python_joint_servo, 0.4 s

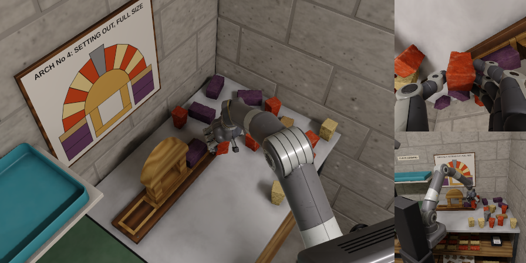R joints -13 38 -17 91 5 39 -102, 749 1 132, 33 -3 -94, 13 99 2, 46, tips 0 -35 175, 30 34 178, 0 34 178, -30 34 178. Torso joints 735. Base. Camera -118 476 1376, 59 -25 -77, -40 -92 -1
arm.servo_j([-0.224, 0.664, -0.290, 1.595, 0.086, 0.672, -1.780])
arm.gripper.move(0.046)
arm.move_thumb(0.000, -0.035, 0.175)
arm.move_index(0.030, 0.034, 0.178)
arm.move_middle(0.000, 0.034, 0.178)
arm.move_ring(-0.030, 0.034, 0.178)
torso.move(0.735)
base.move(0.000, 0.000, 0.000)

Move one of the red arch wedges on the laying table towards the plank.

arm.servo_j([-0.393, 0.612, -0.397, 1.705, 0.058, 0.657, -1.543])
arm.gripper.move(0.031)
arm.move_thumb(0.000, -0.015, 0.169)
arm.move_index(0.030, 0.022, 0.175)
arm.move_middle(0.000, 0.023, 0.175)
arm.move_ring(-0.030, 0.022, 0.175)
